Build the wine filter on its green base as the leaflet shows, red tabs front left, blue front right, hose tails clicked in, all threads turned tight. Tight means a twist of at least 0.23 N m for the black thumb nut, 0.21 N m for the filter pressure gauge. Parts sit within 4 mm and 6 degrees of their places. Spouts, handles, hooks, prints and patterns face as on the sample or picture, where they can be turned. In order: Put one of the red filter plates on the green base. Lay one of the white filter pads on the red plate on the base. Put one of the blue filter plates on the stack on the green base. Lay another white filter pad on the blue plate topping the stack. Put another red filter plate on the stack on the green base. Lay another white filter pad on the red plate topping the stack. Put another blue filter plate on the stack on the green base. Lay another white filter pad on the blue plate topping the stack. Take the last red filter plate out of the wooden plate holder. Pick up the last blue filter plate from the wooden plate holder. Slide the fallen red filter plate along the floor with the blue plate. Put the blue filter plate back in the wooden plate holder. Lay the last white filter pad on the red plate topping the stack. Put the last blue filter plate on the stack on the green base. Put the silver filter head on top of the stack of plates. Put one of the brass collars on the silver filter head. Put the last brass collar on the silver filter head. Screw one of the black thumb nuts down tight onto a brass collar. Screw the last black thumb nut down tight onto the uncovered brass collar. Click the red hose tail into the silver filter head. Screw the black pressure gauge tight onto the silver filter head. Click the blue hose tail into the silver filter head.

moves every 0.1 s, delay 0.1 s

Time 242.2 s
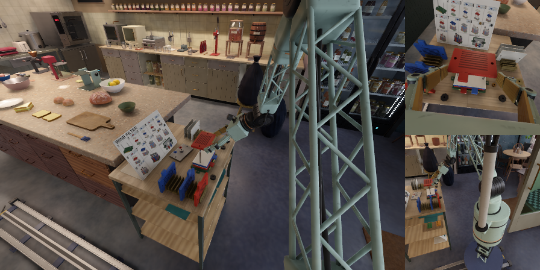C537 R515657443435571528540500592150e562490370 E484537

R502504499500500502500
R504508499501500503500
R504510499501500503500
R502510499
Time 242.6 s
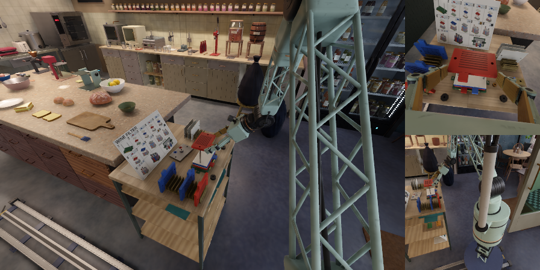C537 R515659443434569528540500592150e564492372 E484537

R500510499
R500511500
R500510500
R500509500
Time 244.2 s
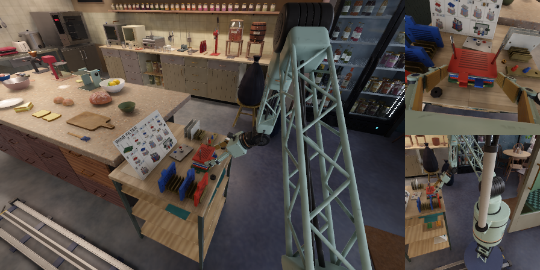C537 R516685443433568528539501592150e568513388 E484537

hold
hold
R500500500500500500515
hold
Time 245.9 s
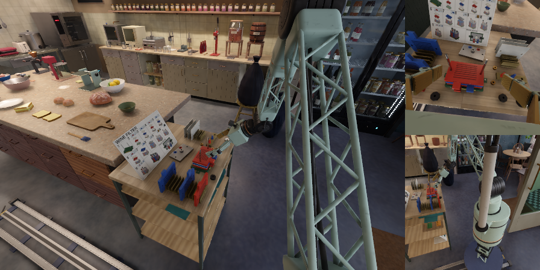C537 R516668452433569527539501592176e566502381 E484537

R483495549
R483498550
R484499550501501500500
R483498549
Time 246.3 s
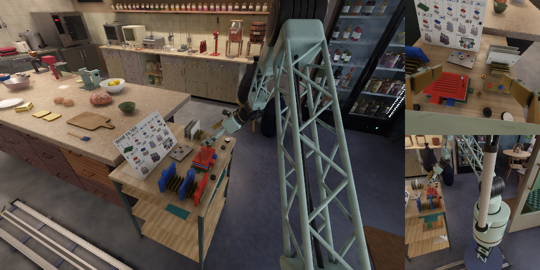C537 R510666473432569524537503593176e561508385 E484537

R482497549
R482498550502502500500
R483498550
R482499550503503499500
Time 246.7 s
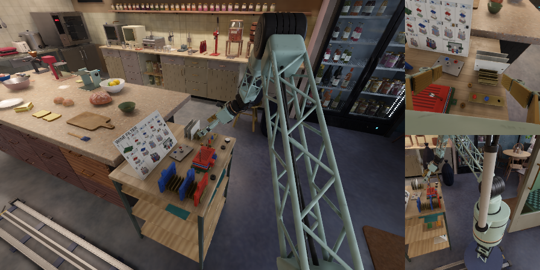C537 R502664494433570523536504593176e555518392 E484537

R483503549
R485514542503503500500
R488526533503503500500
R493528518
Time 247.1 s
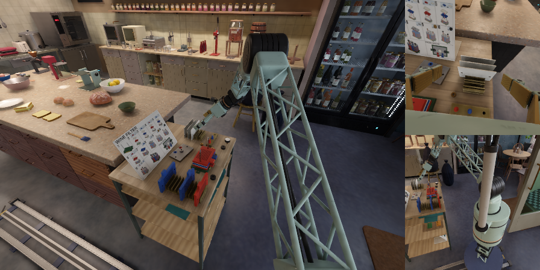C537 R496668513435572524538503593176e550531400 E484537

R497523507
R500514501503502501500
hold
hold
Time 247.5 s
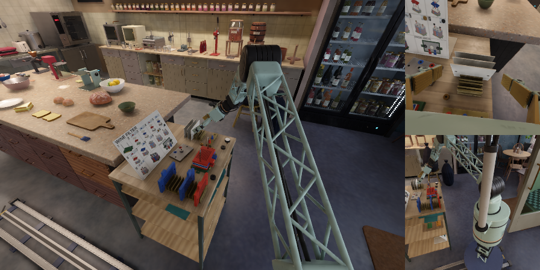C537 R495676516435571527539501592176e549539404 E484537

hold
R495508502
R491515504
R489519505
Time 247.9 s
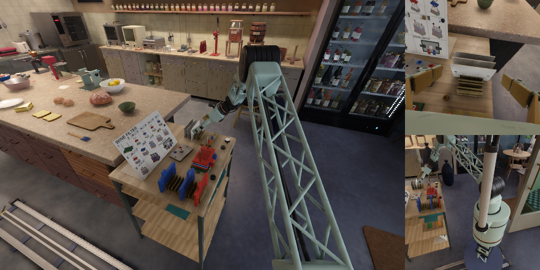C537 R494678517435571528539500592176e548540404 E484537

R491516504
R495509502501501499500
R499503501
hold
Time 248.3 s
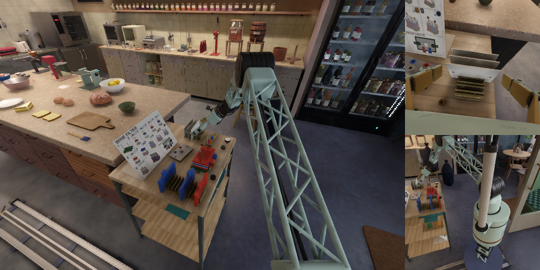C537 R491683518435571528540500592176e546545406 E484537

R501500500500500500472
hold
R500500500
hold
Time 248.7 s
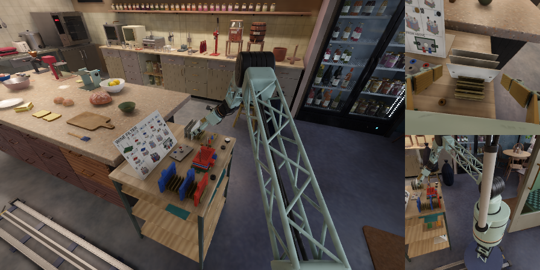C537 R491683518435571528540500592169e546545406 E484537

hold
hold
hold
R500500500500500500497
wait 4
R500489500
R500476499
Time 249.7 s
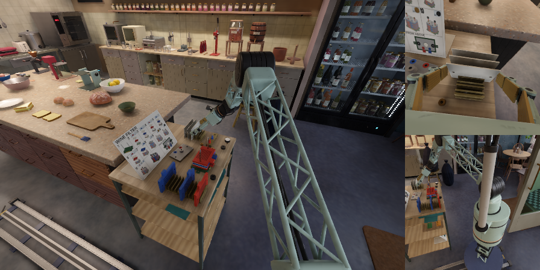C537 R491683518435571528540500592150e546545406 E484537

R501462497501501499500
R501456494502503497500
R501460487505506493500
R501471480508508489500
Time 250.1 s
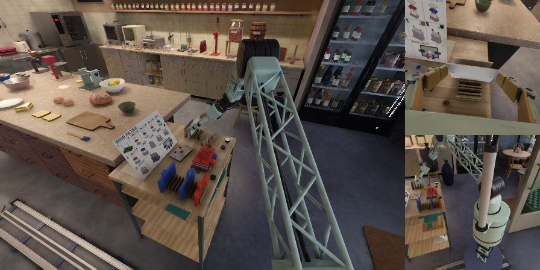C537 R491669517437571531542497591150e545532400 E484537

R501482478508508485500
R502487478507507483500
R502488478506506483500
R503489478505505482500
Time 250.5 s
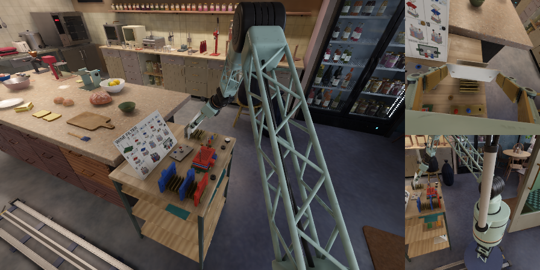C537 R492659508455576547550478584150e536510387 E484537

R502489479504504481500
R502490479504504480500
R502491478503504480500
R503492477502504480500
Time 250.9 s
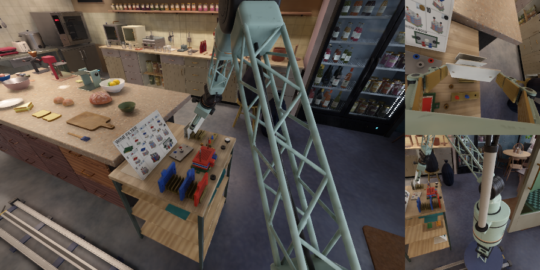C537 R493653500478580556547459578150e525497376 E484537

R503493476501504480500
R503493475499504480500
R502492476498504480500
R502490478497504480500
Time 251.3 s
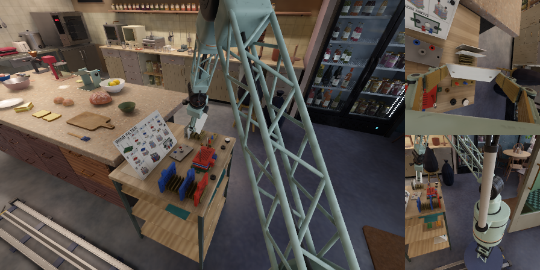C537 R495648491503581558537445575150e514491367 E484537

R502490479496505480500
R503489479494505480500
R502489480493506481500
R502489480492507482500
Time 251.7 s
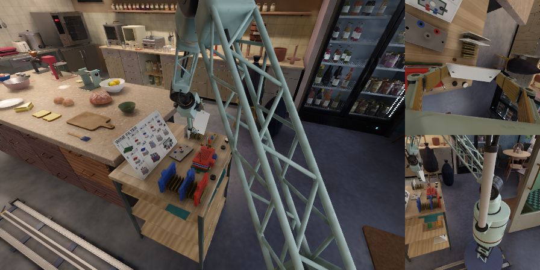C537 R496643482528580553525440576150e503489362 E484537

R501489480490507483500
R502488479489507484500
R502488479488508485500
R502489479487509487500
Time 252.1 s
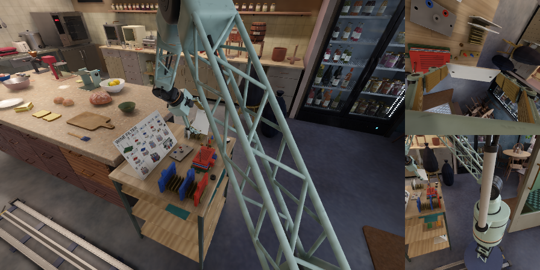C537 R497638472550577539519446582150e494493361 E484537

R502491480485509489500
R502492480484509491500
R502495481484510493500
R501498481483510495500
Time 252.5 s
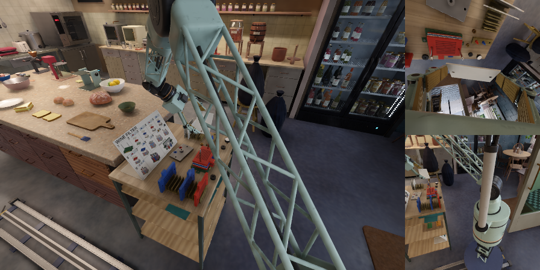C537 R498633463564575517522461589150e488499365 E484537

R502503482482509497500
R502508483482509498500
R502518484483508499500
R501529485484507500500
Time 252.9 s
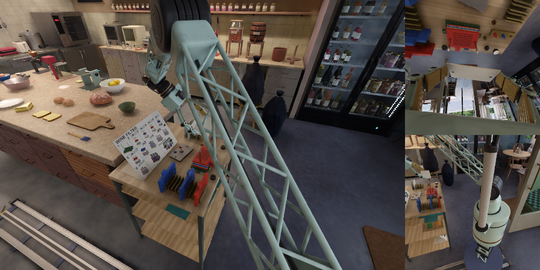C537 R498633455567574490532483593150e487510373 E484537

R501541489488505500500
R501548496493503500500
R500541498497502500500
R500528499
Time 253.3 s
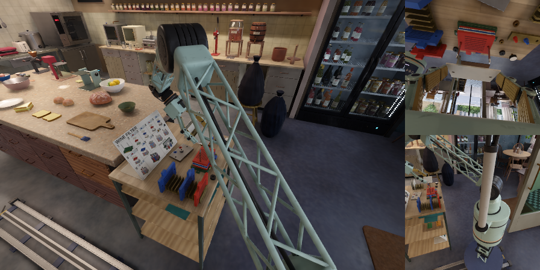C537 R499649450565571472539500592150e486525383 E484537

R500513500
R500504501
hold
hold
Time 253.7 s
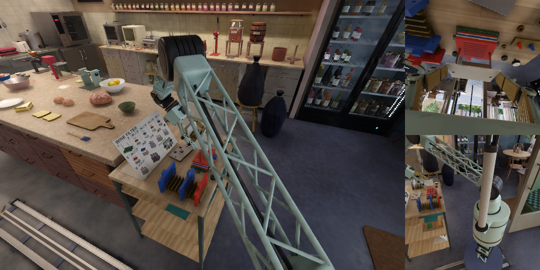C537 R499657450565570471540500592150e485531386 E484537

R500506500
R500511500
R500515501
R500516501
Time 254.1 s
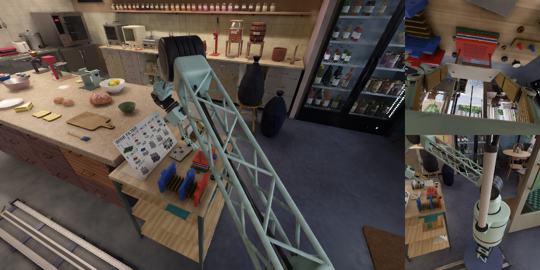C537 R499659450565571472540500592150e485531386 E484537

R500524500500499500500
R500532500
R500537500
R500536500
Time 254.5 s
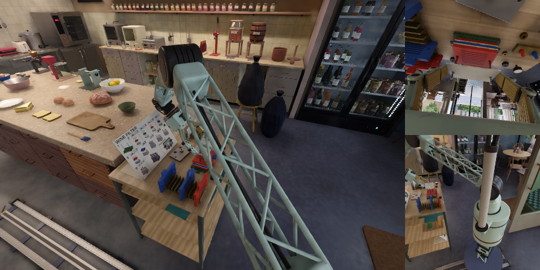C537 R499669451565570472539500592150e484538389 E484537

R500528500
R500518500
R500508500
hold
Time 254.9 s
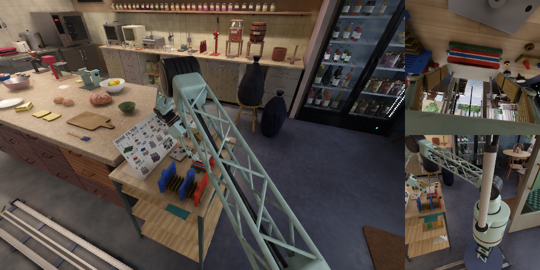C537 R499681450565570472539500592150e482547392 E484537

hold
R500500500501500500516
hold
hold
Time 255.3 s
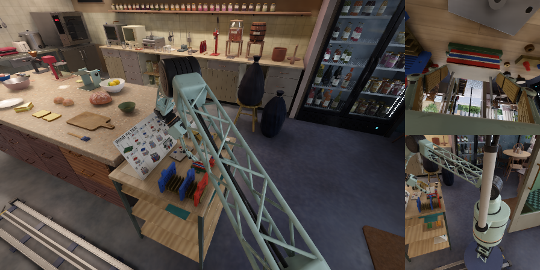C537 R499682451565571472539500592150e482546392 E484537

hold
hold
hold
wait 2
R495491501
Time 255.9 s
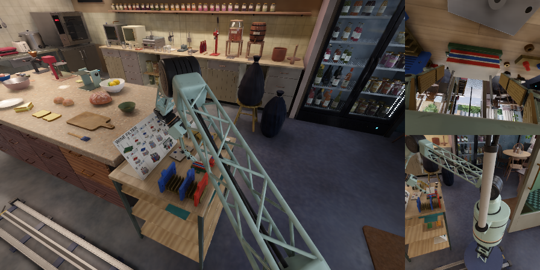C537 R499682451565571472539500592166e482546392 E484537

R490481499500500500510
R485474488499500500500
R484473474
R485476462499501500500
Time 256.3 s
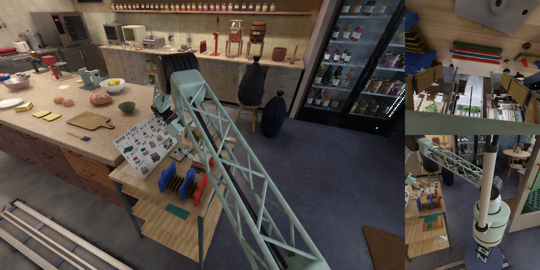C537 R495675449565571472539500592176e480541389 E484537

R486479455
R487483453498501500500
R487483452
R488483452
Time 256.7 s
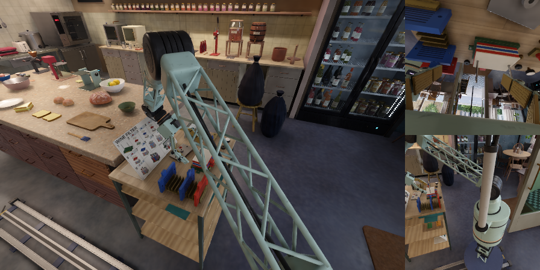C537 R489666431565571473539500592176e476526379 E484537

R487483452
R487484452499502500500
R487486453
R489499457
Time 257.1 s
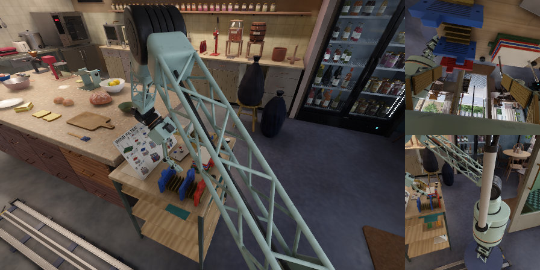C537 R483659410565571473538499592176e472512366 E484537

R490515465499502501500
R494523479
R498521491
R500513499
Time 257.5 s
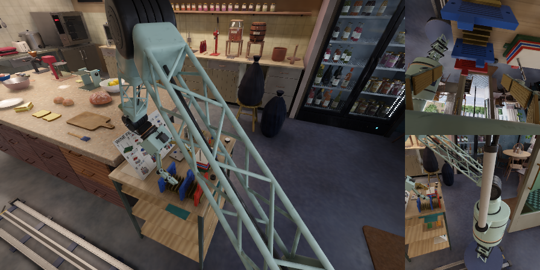C537 R479663395565571473539499592176e467509361 E484537

R500505500
R500500500
hold
R500501500500500500500
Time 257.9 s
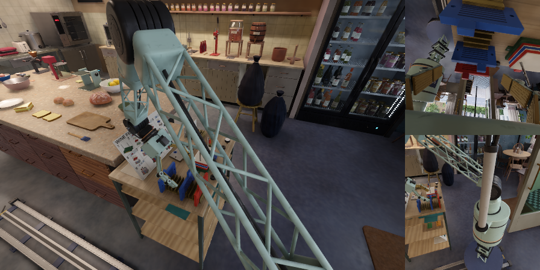C537 R479666395565571472540500592176e466512362 E484537

R500506500
R500512501
R500519501
R500522500
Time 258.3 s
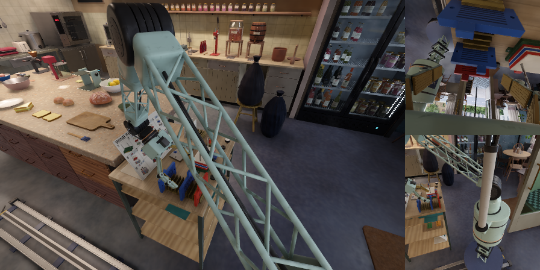C537 R479669395565571472540500592176e466513363 E484537

R500520500
R500514500
R500507500
hold
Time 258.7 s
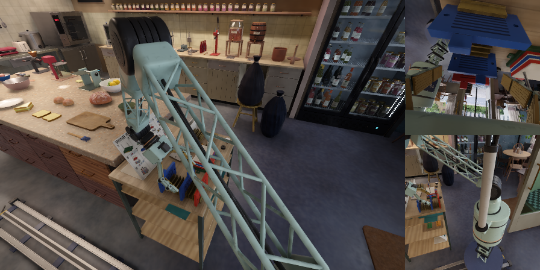C537 R479677395565570471540500592176e463519366 E484537

hold
R500500500500500501467
hold
hold
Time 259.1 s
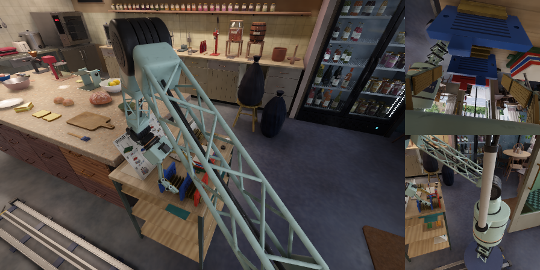C537 R479678395565571472540500592176e464519366 E484537

hold
hold
hold
hold
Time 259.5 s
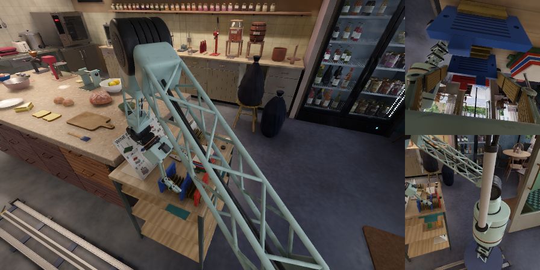C537 R479678395564571472540500592150e464519366 E484537

hold
R500500500500500500491
hold
hold
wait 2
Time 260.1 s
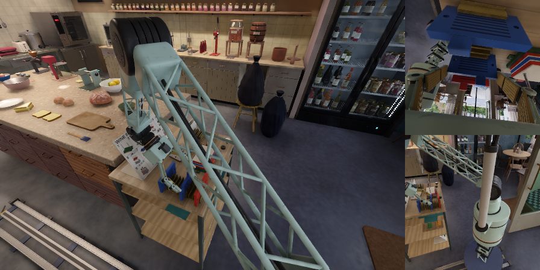C537 R479678395564571472540500592150e464519366 E484537

hold
R500489500
R501476500501499500500
R502462502503498501500
R504456506506497502500
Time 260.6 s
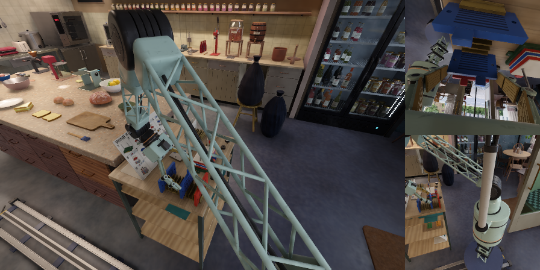C537 R480671395564572473539499592150e465516364 E484537

R507465511510494504500
R510480514513492505500
R512490516514491506500
R512493517514492509500
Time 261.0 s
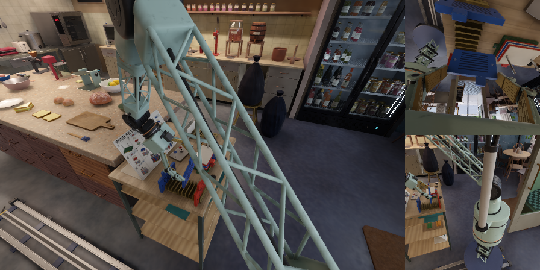C537 R483659400561579492531486594150e472498353 E484537

R512493518513492511500
R512493519512493513500
R512494519511494514500
R513493518510495515500
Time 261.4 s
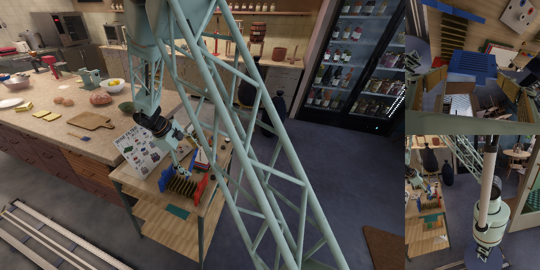C537 R489656408546588514524472593150e483484345 E484537

R513493518509496516500
R514493519509497517500
R514494519508498518500
R514493519506498518500
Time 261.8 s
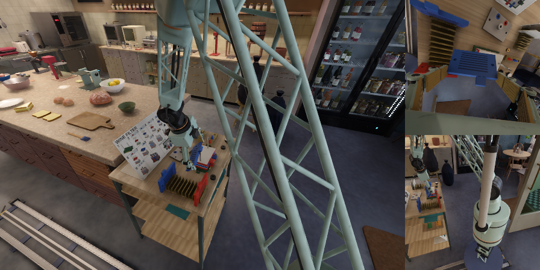C537 R494654416523593529526465590150e499473340 E484537

R514493519505499518500
R514494519504500518500
R514493519503501519500
R514492520502500519500
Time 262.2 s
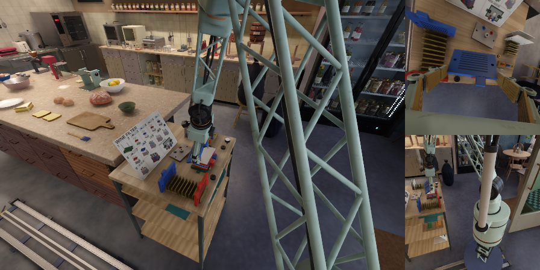C537 R500651424497593536534467588150e517468340 E484537

R514493520501500519500
R514493519500500519500
R514493519499500519500
R514492522500499520500
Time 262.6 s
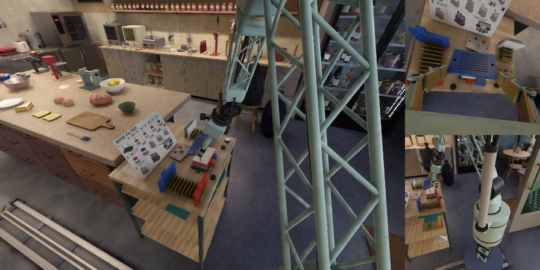C537 R506649431471589536542477588150e534469345 E484537

R515495521499498520500
R515498521498497520500
R514508519497496518500
R513519518498496516500
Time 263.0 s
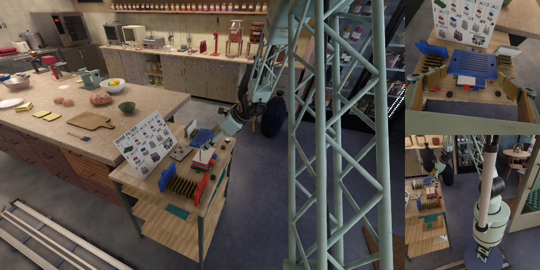C537 R512647439446578531542493590150e551476355 E484537

R508524513500498511500
R504522506501500505500
R500514501501501501500
hold
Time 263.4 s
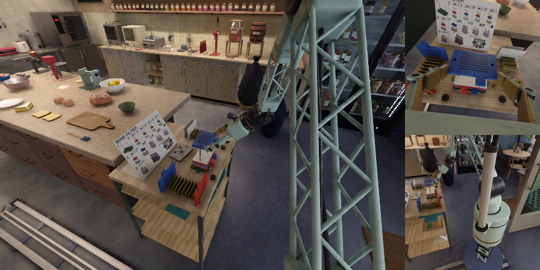C537 R515656443435570528539500592150e563489369 E484537

hold
R500500501
hold
hold
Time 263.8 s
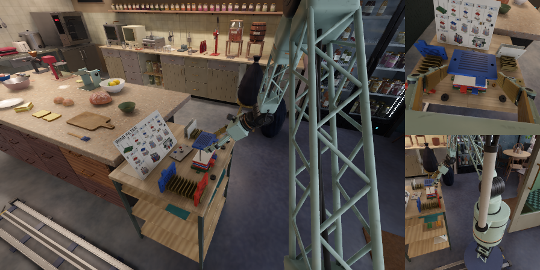C537 R514657444435571528540500592150e562490370 E484537

R500505500501500502500
R500511500502500502500
R501514501
R501514500
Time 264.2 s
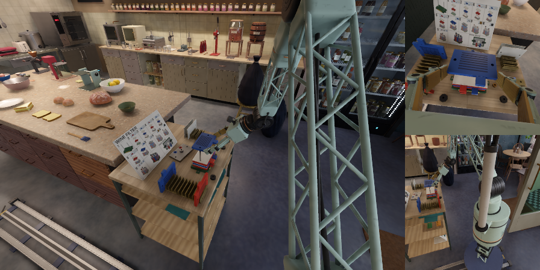C537 R514660444434569529540499592150e563492372 E484537

R500520500
R500529500
R500533500
R501533500
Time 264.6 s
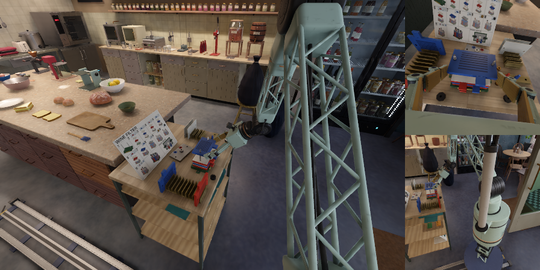C537 R514671444434569529539499592150e564499378 E484537

R501526500
R500517499
R500507499
hold
